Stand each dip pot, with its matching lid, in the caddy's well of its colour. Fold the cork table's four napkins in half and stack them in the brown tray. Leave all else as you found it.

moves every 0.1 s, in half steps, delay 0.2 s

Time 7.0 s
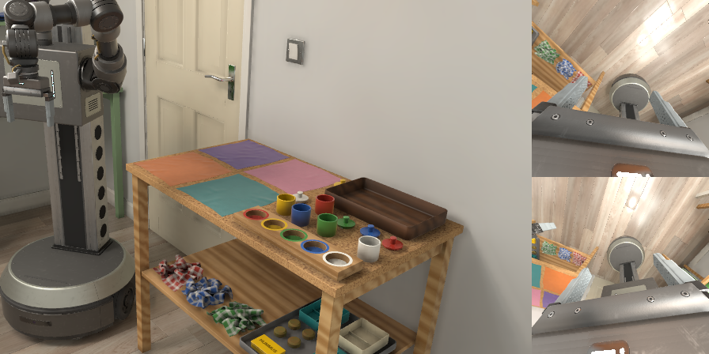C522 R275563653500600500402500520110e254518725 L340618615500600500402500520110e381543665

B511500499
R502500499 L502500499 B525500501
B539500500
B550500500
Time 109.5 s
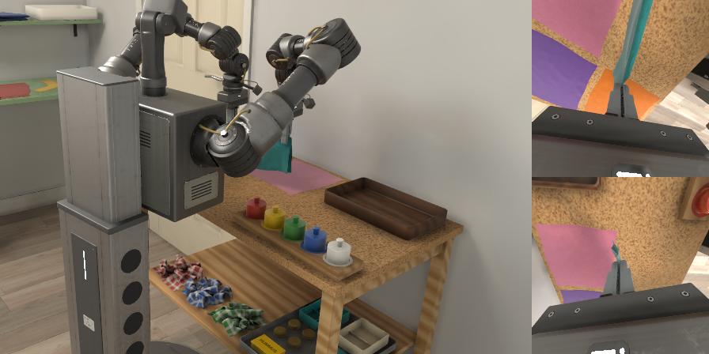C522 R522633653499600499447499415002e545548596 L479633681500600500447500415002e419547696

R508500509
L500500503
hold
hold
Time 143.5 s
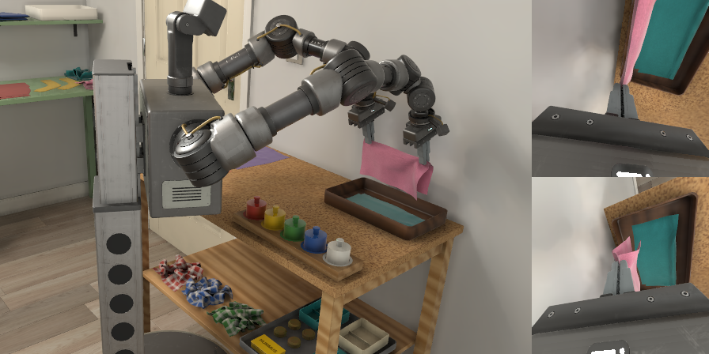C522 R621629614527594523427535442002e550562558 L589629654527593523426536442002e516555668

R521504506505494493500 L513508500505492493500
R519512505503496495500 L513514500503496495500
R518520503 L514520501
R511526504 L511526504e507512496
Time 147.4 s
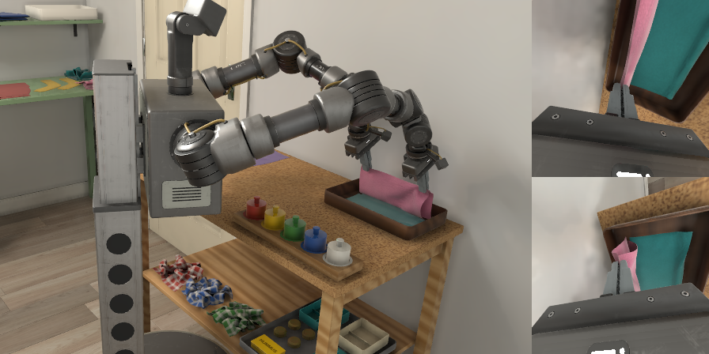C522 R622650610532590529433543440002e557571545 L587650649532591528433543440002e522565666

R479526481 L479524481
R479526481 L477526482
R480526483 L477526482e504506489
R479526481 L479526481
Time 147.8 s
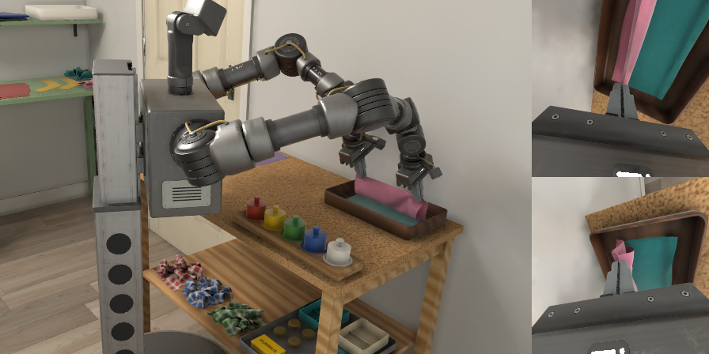C522 R617656606532590529433543440002e559573538 L583656645532590528433543440002e523567665

R479526481 L478526479
R479524481 L478526479
R479526481 L477524482
R479526481 L479524484
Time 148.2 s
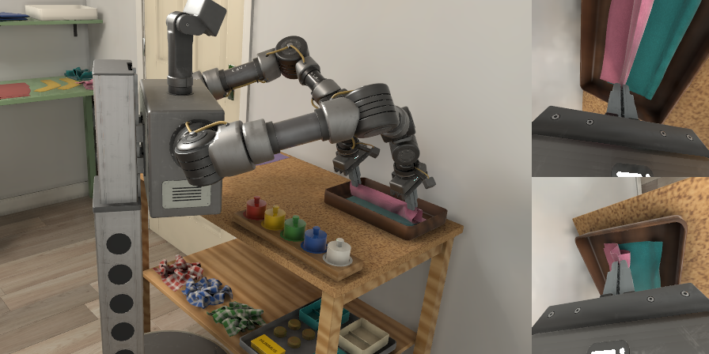C522 R613661602532590529433543440002e560575533 L579661641532591528433543440002e524569663

R480524483 L480524483
R482522484 L482524484
R483520486 L483520486
R487516487 L487514490
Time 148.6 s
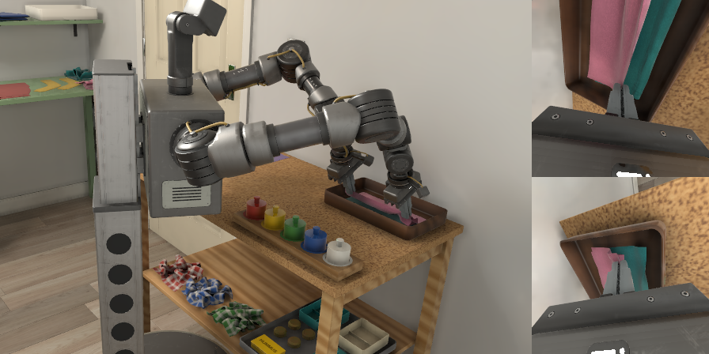C522 R609666598532590529433543440002e560577529 L575666637532590528433543440002e525572661

R490510491 L491510492
L495506497
R499502498
L500500500
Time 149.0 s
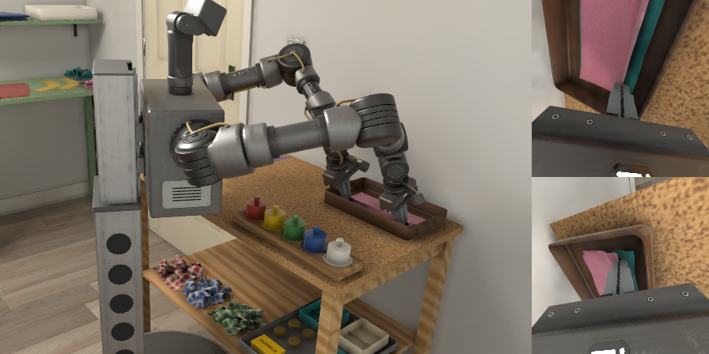C522 R606670596532590529433543440002e561578526 L572669635532590528433543440002e526574660

L500500500
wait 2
R500500500500500500516 L498500501500500500516
hold
L500500500
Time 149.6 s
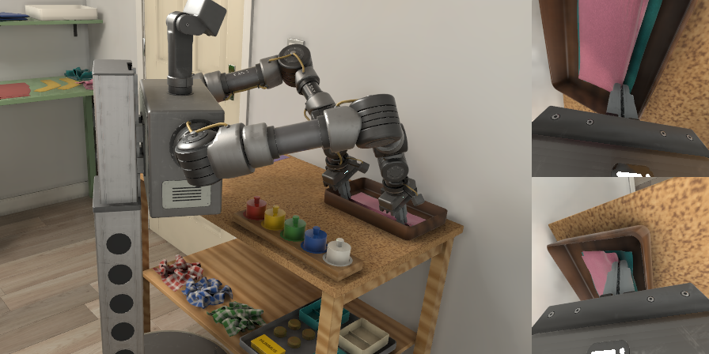C522 R606670596532590529433543440002e561578526 L572670635532591528433542440002e526574660

hold
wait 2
R495486497 L495486497
R490470491 L490470491
R486458486 L484458487
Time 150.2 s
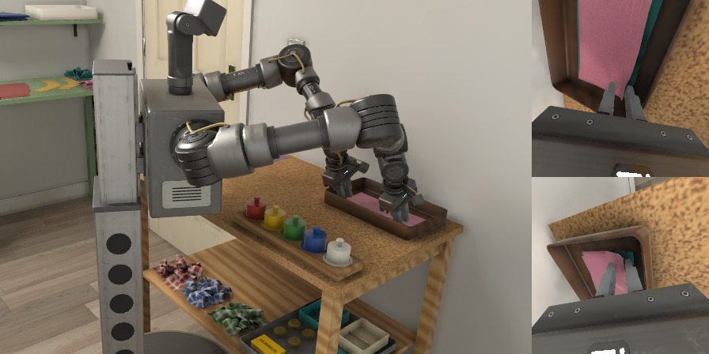C522 R606670596532590529433543440018e561578526 L572670635532591528433542440018e526574660

R483454486 L483454486e485462492
R481454487 L484454487e480454485
R480456488498502501500 L485456489e480456488
R476464496498506504500 L486466499498506504500
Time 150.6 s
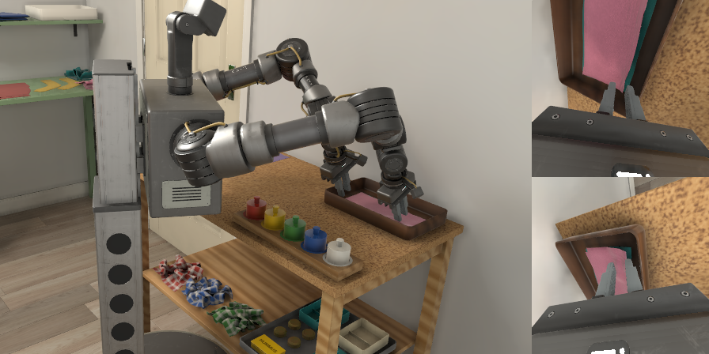C522 R603663593532590529433543440018e559573522 L569663632532591528433543440018e524569659

R471474503498512507500 L491476510498514507500
R460488515496520511500 L495486525496520511500
R450494521494526515500 L495492535496526514500
R444494526494528515500 L495494541496530517500
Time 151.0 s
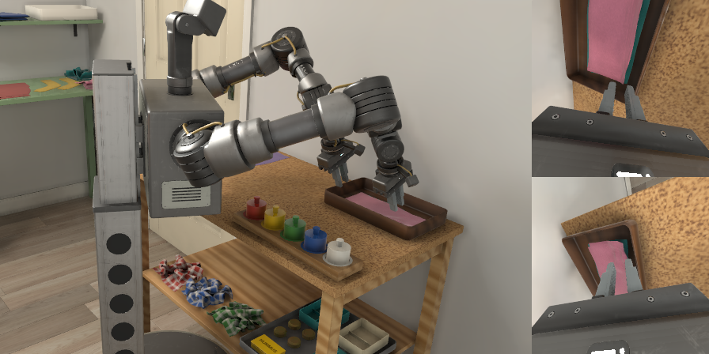C522 R598655592531591527429541443018e556567521 L566655632531591526429541442018e520562660

R439494527493530516500 L495494544496530517500
R439494527493530516500 L496494542493530516500
R438494526494532518500 L495494544493530516500
R439494527496532517500 L495496544496530517500
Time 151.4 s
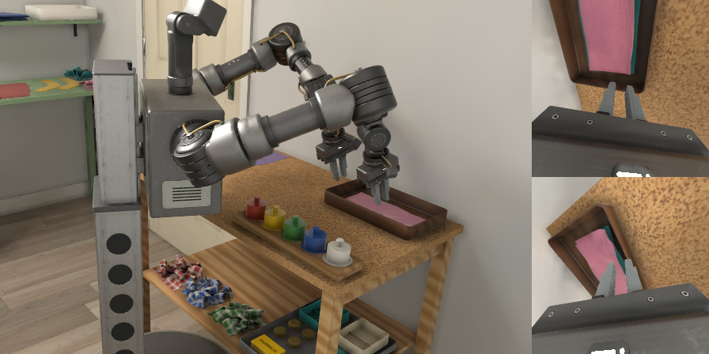C522 R588654597526595518416531456018e555564530 L565654640525595518415531457018e518560673

R439494527494530515500e488486549 L493494542496530517500e482492541
R438494526493530516500 L493494542494532515500
R439494527493530516500 L495492544494532515500
R439494527496530517500 L494494546496530517500
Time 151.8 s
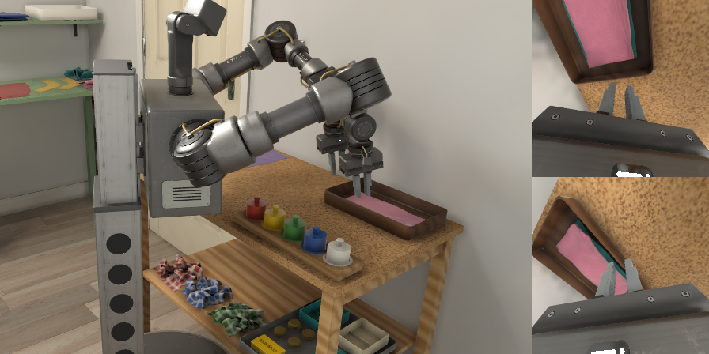C522 R575653602517598509405519476018e554562540 L564653648517598509405519476018e515559684

R441494526496530517500 L495494544496530517500
R447494523494528515500 L495494538496526514500
R453494521495524512500 L496494532496522511500
R464496517498518510500 L495496525498518510500
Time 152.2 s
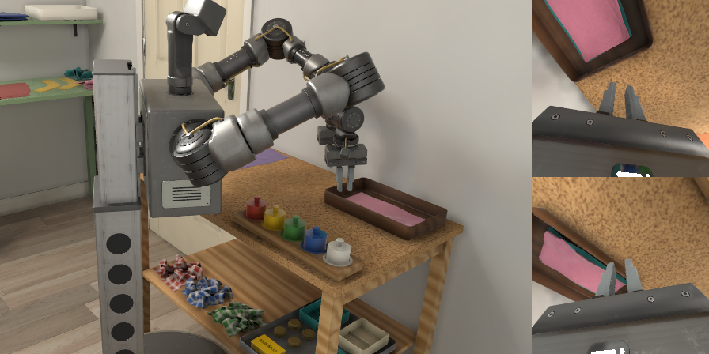C522 R563652608507600503400507496018e552561548 L563652658507600503400507497018e512559690

R475498510498512507500 L497498515498512507500
L501498507500506503500
R496500501
hold
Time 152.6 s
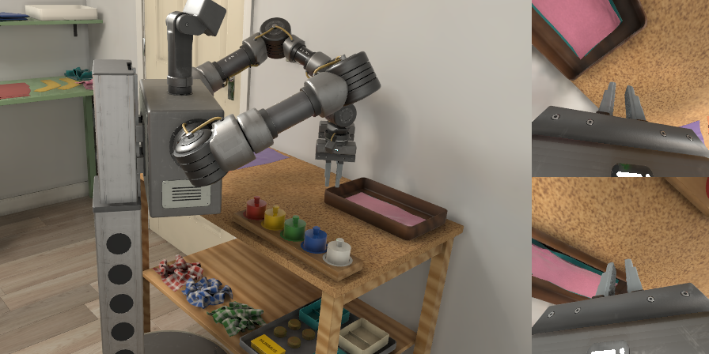C522 R555651612500600500400500510018e551561553 L562651663500600500400500510018e511559692

L499500498500500500500
hold
hold
L500500500
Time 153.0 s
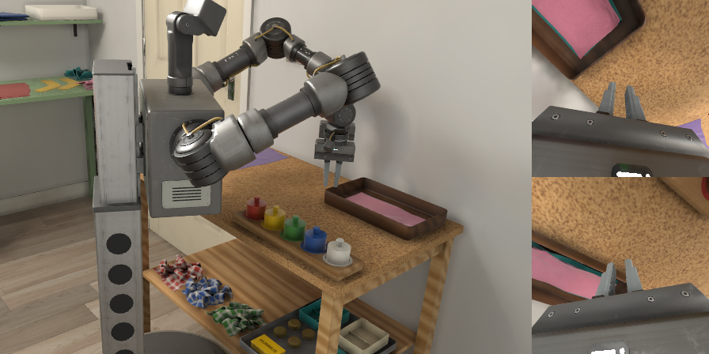C522 R554651612500600499401500511018e551562553 L563651663500600500401500511018e511559692

B500500506
B500500516
B500500528
L498500504 B500500539
B500500549
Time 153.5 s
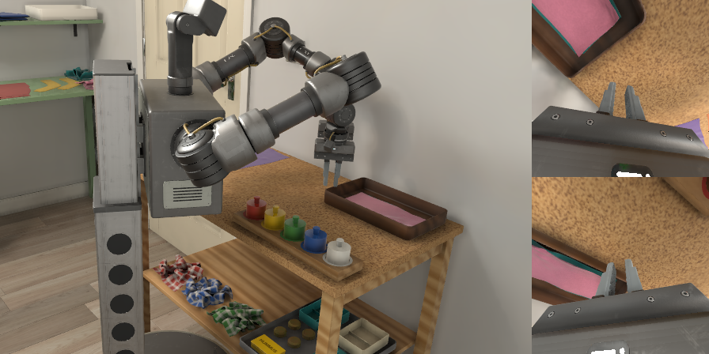C522 R554651614500600500400500509018e552562555 L561651665500600500400500509018e509559694

L497498503 B500500557
R498500501 B500500566
L497500503 B500500571
R497500503 B500500576
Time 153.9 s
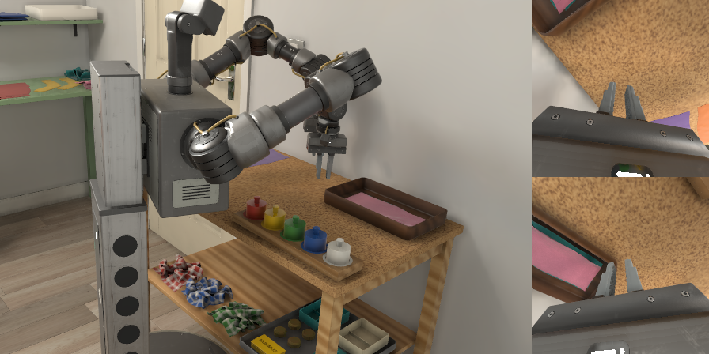C522 R550651630500600500400500495018e555562572 L549651682500600500400500495018e494559703

L498500501 B500500579
R498498501 B500500580
B500500579
B500500577
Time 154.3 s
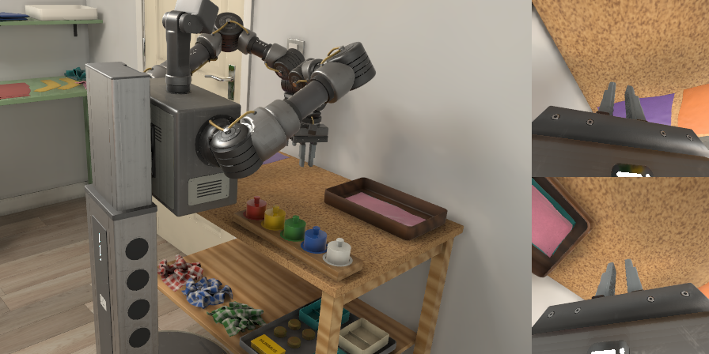C522 R537651654500600499404500473018e556562599 L526651705500600500404500473018e467559713

B500500573
B500500567
R502500499 B500500560
B500500551
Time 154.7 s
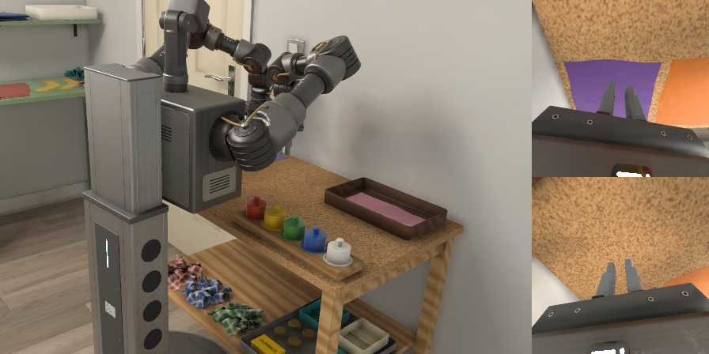C522 R520651676500600499412500452018e551562625 L497651722500600500412500452018e438559717

L503500497 B500500542
B500500531
R502500499 B500500519
R503500497
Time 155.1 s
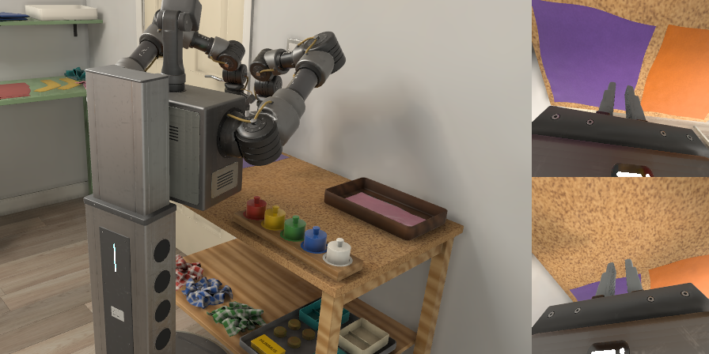C522 R505651688500600499421500439018e544562643 L475651730500600500421500439018e418559715

L504498499
hold
L502500499
hold
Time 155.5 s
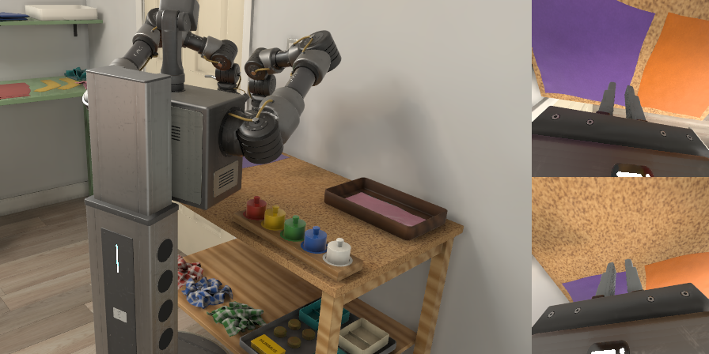C522 R502651690500600499423500436018e542562647 L471651731500600500423500436018e414559715

hold
hold
hold
R502506514500500500537 L502506514500500500537
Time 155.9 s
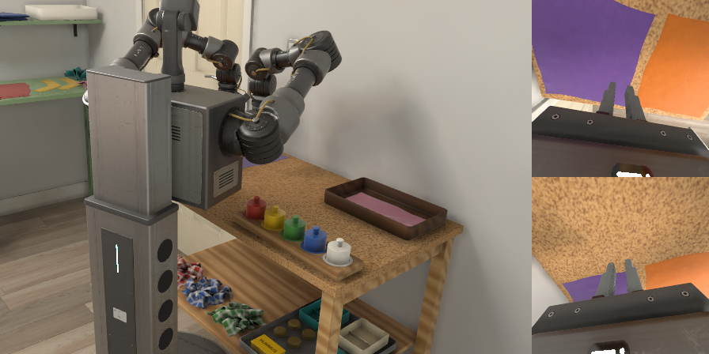C522 R502651690500600499423500436018e542562646 L471651731500600500423500436018e414559715

R503514532 L502514530
R504526554500498500500 L502526553500498500500e513536515
R506534570 L504532570e517550520
R509540586 L505540584500498500500e526564522
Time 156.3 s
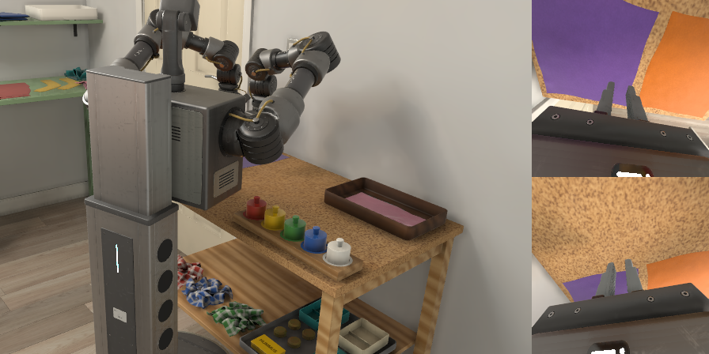C522 R503652692500600500423500436023e541563648 L472652734500600500423500436029e415560715

R510542593500498500500 L506542589500498500500e537562513
R509542589503496500500 L505542584502496499500e543560508
R507540577 L505540574e541562505
R505536556 L502536553
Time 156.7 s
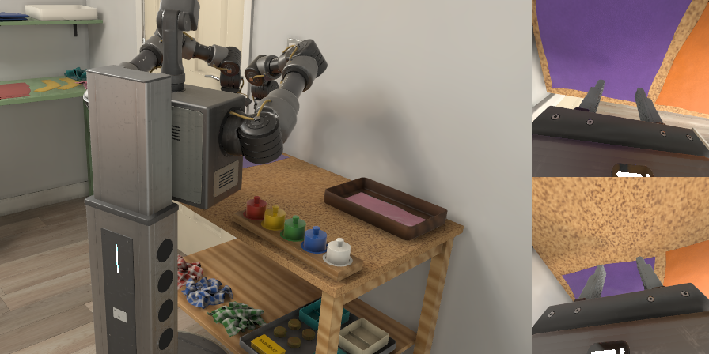C522 R505660709500600499424499435055e531571656 L473660750500600499424499435055e421572719

R502536537 L501536536
R501540520 L501538520
R502542509 L502540509
R501538504 L503538503e507536505
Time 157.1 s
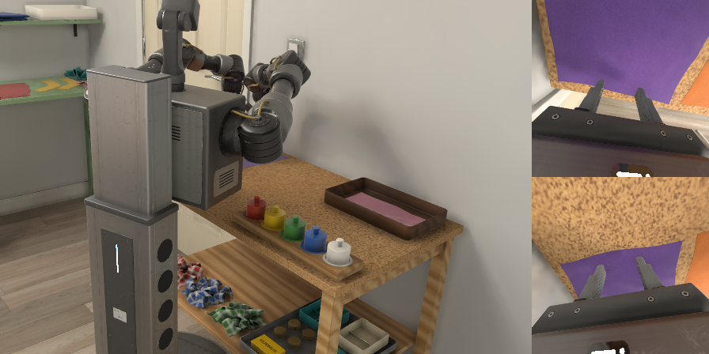C522 R506668721500600500425500434055e521580662 L473668762500600500425500434055e428583719

R501528502 L501530502500498500500
R500516500 L498518501
R499506498 L499506498
hold
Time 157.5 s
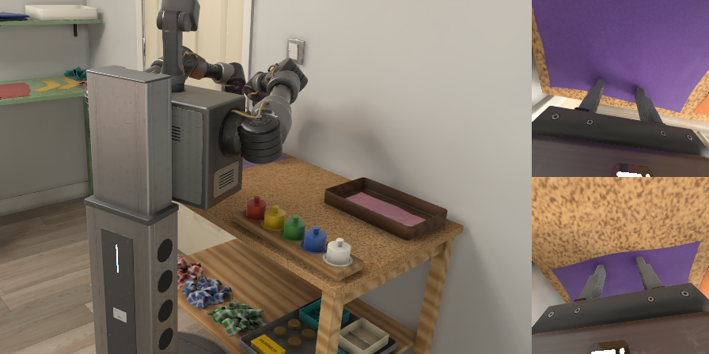C522 R506675723500600500425500434055e520586664 L473675763500600500425500434055e429590720

hold
R499506498500500500497 L499506498500500500497
hold
R502506499500500500497 L500506500500500500497
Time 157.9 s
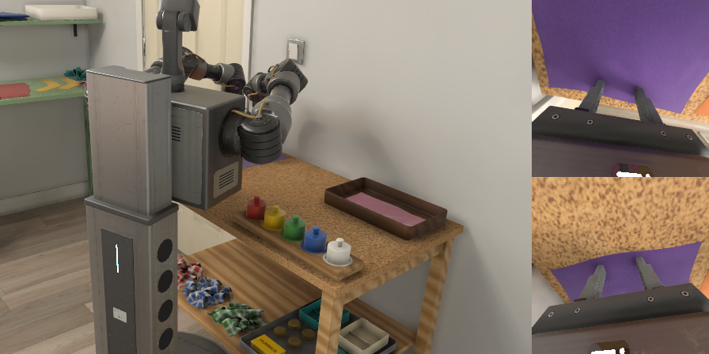C522 R506675722500600500425500434054e520586664 L473675763500600500425500434055e430590720

hold
R503506500500500500497 L501506502498500501497
hold
R501506502499500498497 L501506502500500500497
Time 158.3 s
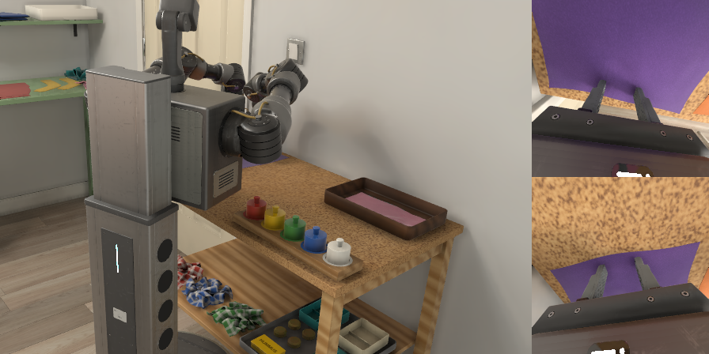C522 R506675722500600500425500434047e521586663 L473675763500600500425500434047e429590720

hold
R501506502500500500497 L500506500499500498497
L500506500
R503506500500500500497 L500506500498500501497
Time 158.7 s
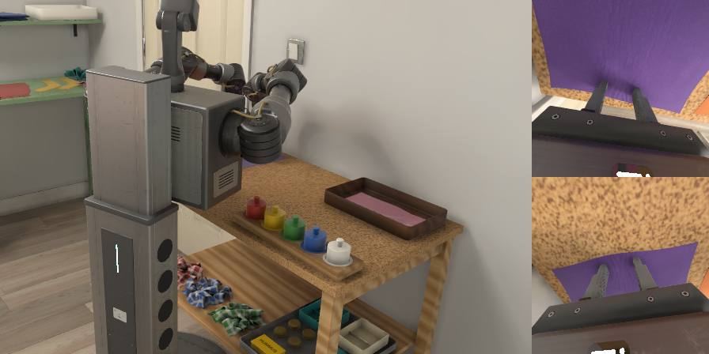C522 R506675722500600500425500434042e520586664 L473675763500600501425500434042e430590720

hold
R501506502500500500497 L501506502500500500497
hold
R501506502500500500497 L500506500500500500497
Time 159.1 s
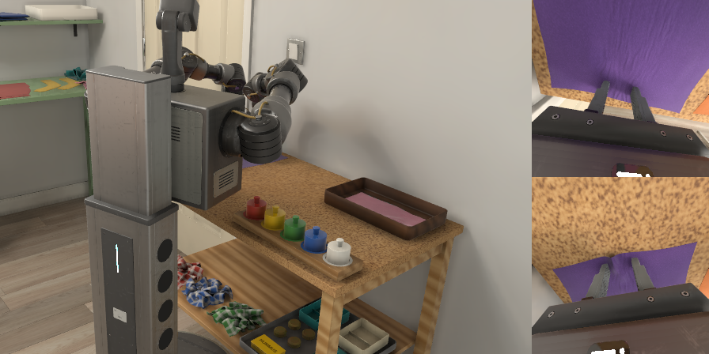C522 R506675722500600500425500434037e520586664 L473675763500600500425500434036e430590720

hold
R503506500500500500497 L500506500498500501497
hold
R501506502500500500497 L500506500500500500497
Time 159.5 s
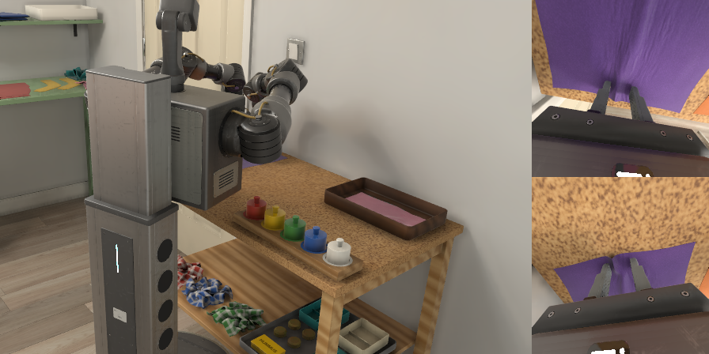C522 R506675722500600500425500434032e520586664 L473675763500600501425500434031e429590720

hold
R501506502500500500497 L498506501499500498497
hold
R503506500500500500497 L501506502498500501497
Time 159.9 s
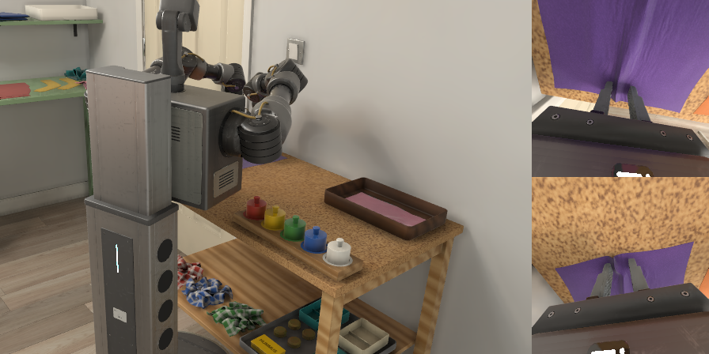C522 R506675722500600500425500434026e520586664 L473675763500600501425500434026e429590720

hold
R501506502500500500497 L501506502500500500497
hold
R501506502499500498497 L500506500500500500497
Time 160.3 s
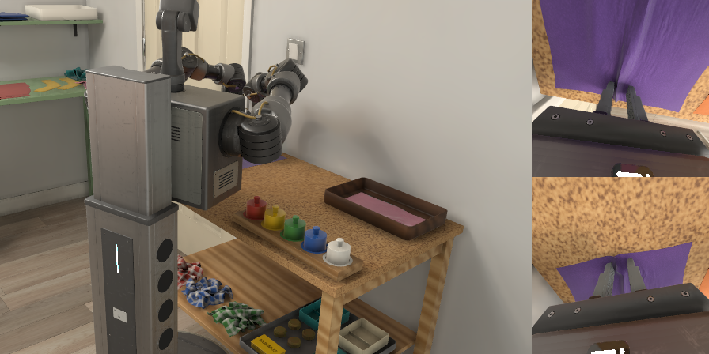C522 R506675722500600500425500434021e520586663 L473675763500600500425500434020e430590720

hold
R503506500500500500497 L500506500498500501497
hold
R503506500500500500497 L500506500500500500497
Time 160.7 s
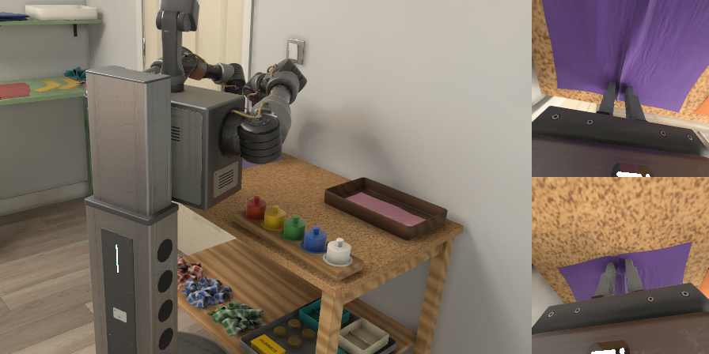C522 R506675722500600500425500434016e520586664 L473675763500600501425500434015e429590720

hold
R501506502500500500497 L498506501499500498497
hold
R501506502500500500497 L501506502498500501497
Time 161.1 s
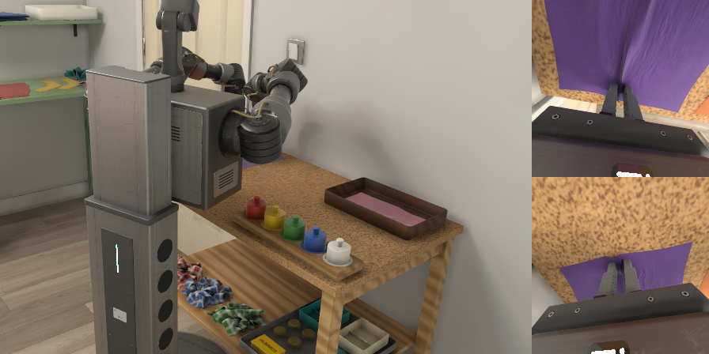C522 R506675722500600500425500434011e520586664 L473675763500600501425501434010e429590720

hold
R502506499500500500497 L500506500500500500497
hold
hold
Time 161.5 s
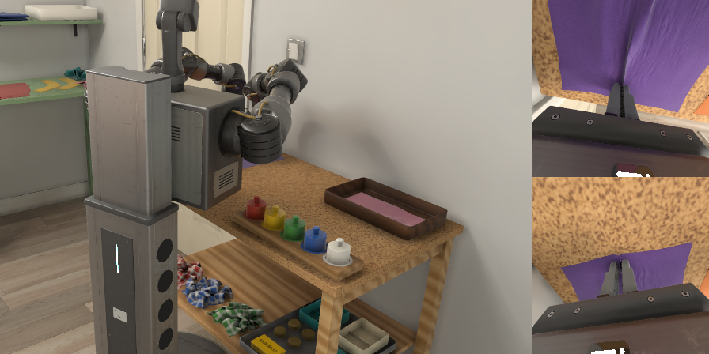C522 R506675723500600500425500434002e520586664 L473675763500600500425500434002e430590720

hold
R502494499 L497494500
R502482499 L497482500
R503466500 L498466501
R502454499 L499452498
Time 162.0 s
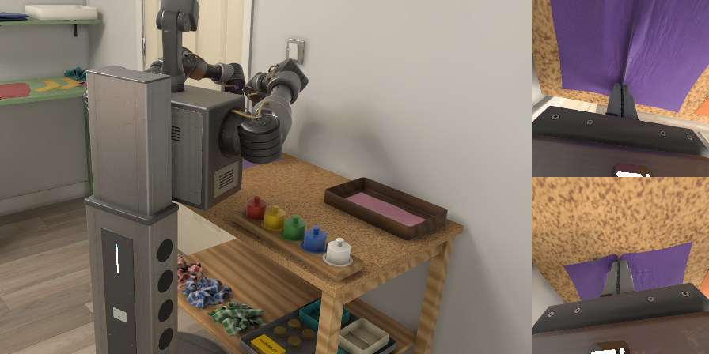C522 R506675722500600501425500434002e521585663 L473675763500600500425500434002e429589720

R502442499 L499440498
R500436500 L497436497
R501426502 L499426498
R501422502 L497420500
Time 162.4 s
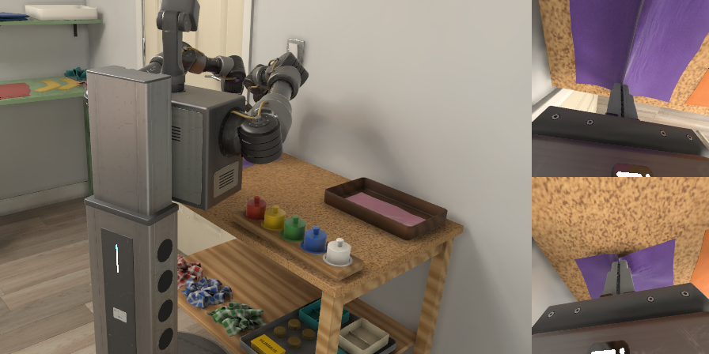C522 R506666723500600501425500434002e520580662 L473666763500600500425500434002e429584719

R503418500499500498500 L497416497
R503416497 L498416494500498503500e515452472
R502420490499498498500 L497420487e507446471
R503428482500496500500 L495426478501496502500e491442476
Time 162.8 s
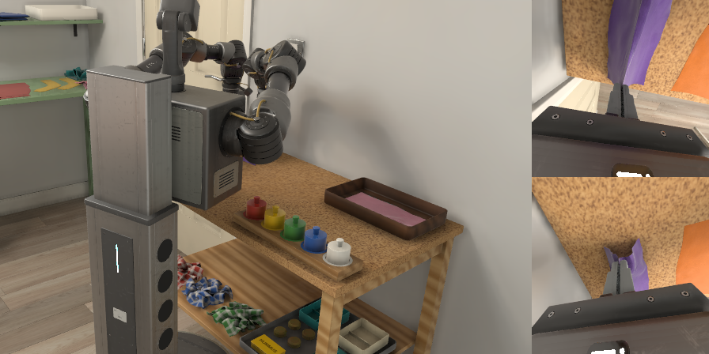C522 R507651723500600500425500434002e516571660 L473650762501600500425501434002e430575716

R508446475498490501500 L491444461500490500500e464442488
R510462471498482501500 L485464447498482501500e446446495
R510476465499478498500 L482476437498478501500e436450498
R511482460499478498500 L482482429500476500500e434458502
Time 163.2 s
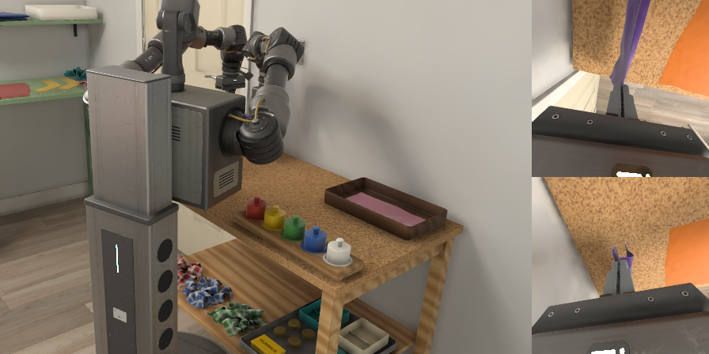C522 R507636720500600500427500431002e515561655 L472636758500600501427500431002e428563711

R511484457500478500500 L484484425499476498500e438464500
R511482457498478501500 L486484423499478498500e448464494
R510484458498478501500 L487486425498478501500e457472492
R509486461499478498500 L487486428498478501500e464478494
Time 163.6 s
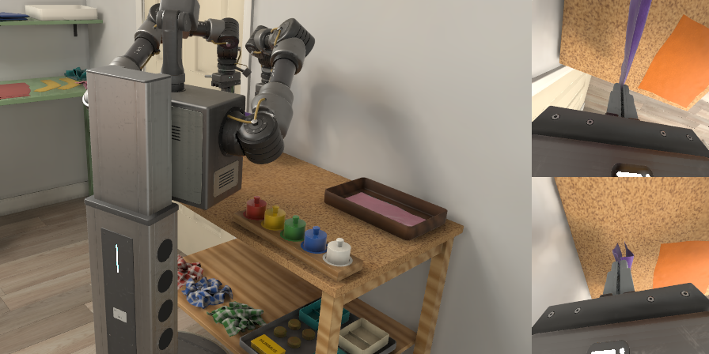C522 R509632713501600500439500421002e523554650 L468631744500600501439500420002e415554711

R507488465499480498500 L489488436497480500500e470480492
R506488469500484500500 L490490444499484498500e476474486
R504490476498488501500 L492492452498486501500
R503492479498490501500 L494492461498488501500
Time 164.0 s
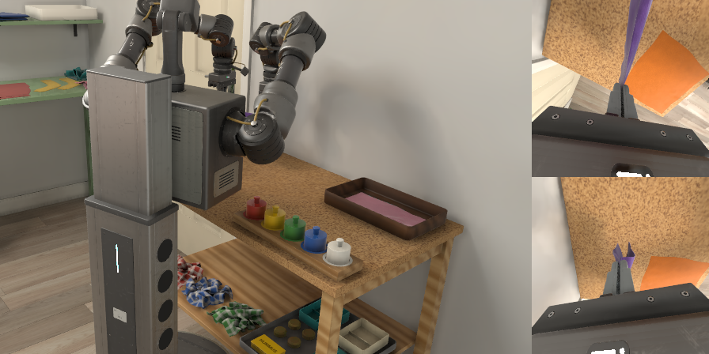C522 R511629705501600500452500412002e529549644 L466628730500600500452500412002e407548710

R504496486500492500500 L495496473498492501500
R502496490500494500500 L497498481500494500500
R501498494499496498500 L498498488
hold
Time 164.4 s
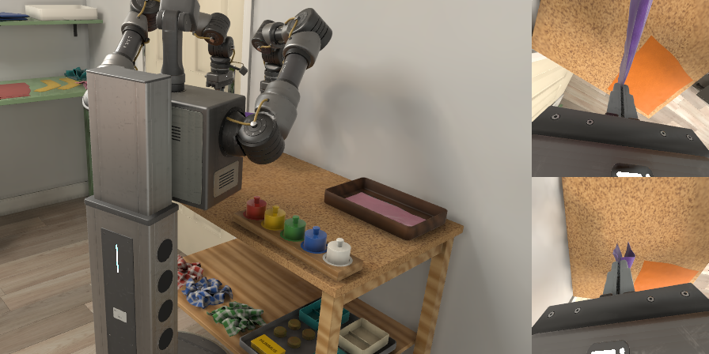C522 R512627700500600500459500409002e532546640 L464627722499600499459499409002e404546708

hold
hold
hold
hold
